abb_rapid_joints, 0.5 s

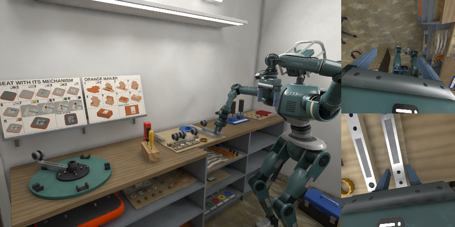R joints 94 72 -123 117 57 -73 120, 384 -400 823, 14 -31 -94, -91 -42 1, 43. L joints 143 39 -119 91 129 -98 45, 431 213 1202, 0 0 -100, 0 -100 0, 110. Torso joints 387. Base. Camera 1171 1122 1408, -23 -94 -25, -97 24 1
T_ROB_R: MoveAbsJ [93.6,71.9,-123.3,116.9,57.5,-72.6,120.4], vmax, fine, tool0;
T_ROB_R: g_MoveTo 43.3;
T_ROB_L: MoveAbsJ [143.1,38.9,-119.0,91.5,129.2,-97.6,44.6], vmax, fine, tool0;
T_ROB_L: g_MoveTo 110.0;
Set_torso [386.9];
Set_base [0.0,0.0,0.0];

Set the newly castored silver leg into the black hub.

T_ROB_R: MoveAbsJ [92.3,71.3,-123.6,116.1,56.5,-71.3,121.2], vmax, fine, tool0;
T_ROB_R: g_MoveTo 3.3;
Set_base [0.0,0.1,0.0];
